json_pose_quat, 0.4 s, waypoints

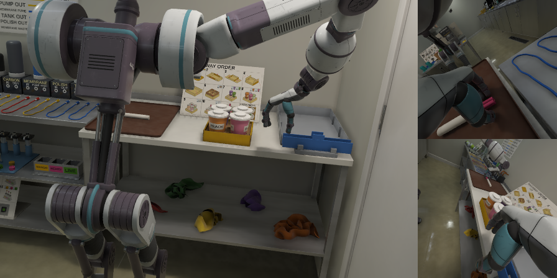R 447 -517 942, -1 0 -100, 58 81 0, 82, tips 21 7 153, 30 109 155, 6 109 155. L 769 278 825, 1 1 -100, 100 -3 1, 41, tips 22 -27 153, 30 -89 155, 6 -89 154. Base. Camera -1121 -403 1452, 93 10 -35, 13 -99 6
{"right": {"position": [0.447, -0.517, 0.942], "rotation": [0.004, -0.304, -0.953, 0.001], "gripper": 0.082, "thumb": [0.021, 0.007, 0.153], "index": [0.030, 0.109, 0.155], "middle": [0.006, 0.109, 0.155]}, "left": {"position": [0.769, 0.278, 0.825], "rotation": [0.002, -0.719, -0.695, -0.006], "gripper": 0.041, "thumb": [0.022, -0.027, 0.153], "index": [0.030, -0.089, 0.155], "middle": [0.006, -0.089, 0.154]}, "base": [0.000, 0.000, 0.000]}

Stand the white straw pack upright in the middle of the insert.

{"right": {"position": [0.446, -0.517, 0.942], "thumb": [0.021, 0.006, 0.153]}, "left": {"position": [0.769, 0.277, 0.823], "rotation": [0.001, -0.719, -0.695, -0.008], "gripper": 0.037, "thumb": [0.022, -0.031, 0.153], "index": [0.030, -0.085, 0.155], "middle": [0.006, -0.086, 0.154]}}
